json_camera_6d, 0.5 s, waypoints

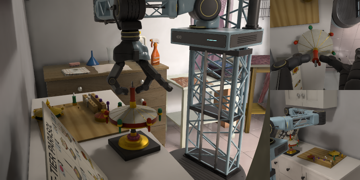R -10 10 892, 3 96 30, 95 -11 28, 25, tips 0 -25 158, 30 125 157, 0 23 160, -30 123 158. Base. Camera 1283, -2 -95 -30
{"arm": {"position": [-0.010, 0.010, 0.892], "rotation": [-0.298, -0.275, 0.914, 0.954, -0.111, 0.277], "gripper": 0.025, "thumb": [0.000, -0.025, 0.158], "index": [0.030, 0.125, 0.157], "middle": [0.000, 0.023, 0.160], "ring": [-0.030, 0.123, 0.158]}, "base": [0.000, 0.000, 0.000]}

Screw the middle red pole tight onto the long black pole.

{"arm": {"position": [-0.008, 0.009, 0.894], "rotation": [-0.297, -0.275, 0.915, 0.955, -0.108, 0.277], "gripper": 0.016, "thumb": [0.000, -0.020, 0.158], "index": [0.030, 0.124, 0.157], "middle": [0.000, 0.018, 0.160], "ring": [-0.030, 0.126, 0.156]}, "base": [0.000, 0.000, 0.000]}
